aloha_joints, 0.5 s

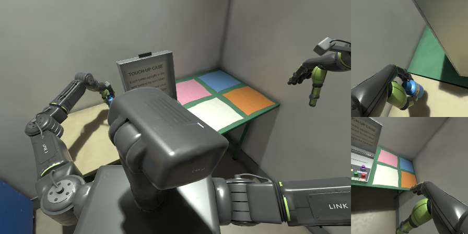R joints 24 117 20 92 116 -94 10, 316 -450 1197, 0 0 -100, 100 0 0, 96, tips 15 -12 123, 21 106 124, 4 106 125, -13 107 122, -28 104 102. L joints 90 44 -80 56 84 -61 1, 671 347 896, 0 0 -100, -98 20 0, 33, tips 15 -21 124, 24 -70 126, 6 -68 125, -10 -42 56, -22 -42 51. Torso joints 293. Base. Camera -129 -58 1497, 73 1 -68, 1 -100 -1
[1.565, 0.764, -1.395, 0.982, 1.468, -1.064, 0.011, 0.34, 0.015, -0.021, 0.124, 0.024, -0.070, 0.126, 0.006, -0.068, 0.125, -0.010, -0.042, 0.056, -0.022, -0.042, 0.051, 0.420, 2.040, 0.345, 1.598, 2.032, -1.642, 0.180, 1.00, 0.015, -0.012, 0.123, 0.021, 0.106, 0.124, 0.004, 0.106, 0.125, -0.013, 0.107, 0.122, -0.028, 0.104, 0.102, 0.293, 0.000, 0.000, 0.000]

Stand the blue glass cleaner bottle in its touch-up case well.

[1.658, 0.851, -1.406, 1.180, 1.456, -1.165, 0.137, 0.19, 0.017, -0.039, 0.120, 0.023, -0.060, 0.123, 0.006, -0.061, 0.123, -0.011, -0.043, 0.056, -0.022, -0.042, 0.051, 0.424, 2.036, 0.343, 1.604, 2.029, -1.642, 0.182, 1.00, 0.015, -0.012, 0.123, 0.021, 0.106, 0.124, 0.004, 0.106, 0.125, -0.013, 0.107, 0.122, -0.028, 0.104, 0.102, 0.294, 0.000, 0.000, 0.000]
